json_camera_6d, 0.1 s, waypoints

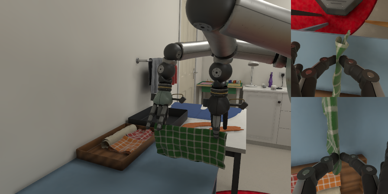R 67 120 859, -9 100 0, -43 -3 -90, 0, tips 0 -10 145, 23 89 140, 0 7 147, -23 86 142. L 268 136 764, 3 97 25, -43 24 -87, 0, tips 0 8 146, 23 -78 145, 0 -9 147, -23 -79 145. Camera 448, 0 -98 -19
{"right": {"position": [0.067, 0.120, 0.859], "rotation": [0.898, 0.082, -0.433, -0.432, -0.034, -0.901], "gripper": 0.000, "thumb": [0.000, -0.010, 0.145], "index": [0.023, 0.089, 0.140], "middle": [0.000, 0.007, 0.147], "ring": [-0.023, 0.086, 0.142]}, "left": {"position": [0.268, 0.136, 0.764], "rotation": [0.900, 0.082, -0.427, -0.434, 0.243, -0.868], "gripper": 0.000, "thumb": [0.000, 0.008, 0.146], "index": [0.023, -0.078, 0.145], "middle": [0.000, -0.009, 0.147], "ring": [-0.023, -0.079, 0.145]}}

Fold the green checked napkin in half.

{"right": {"position": [0.070, 0.122, 0.856], "rotation": [0.898, 0.077, -0.434, -0.434, -0.019, -0.901], "gripper": 0.000, "thumb": [0.000, 0.003, 0.139], "index": [0.023, 0.090, 0.140], "middle": [0.000, -0.012, 0.138], "ring": [-0.023, 0.087, 0.141]}, "left": {"position": [0.271, 0.137, 0.760], "rotation": [0.900, 0.078, -0.429, -0.434, 0.239, -0.868], "gripper": 0.000, "thumb": [0.000, -0.006, 0.139], "index": [0.023, -0.078, 0.145], "middle": [0.000, 0.012, 0.138], "ring": [-0.023, -0.077, 0.145]}}
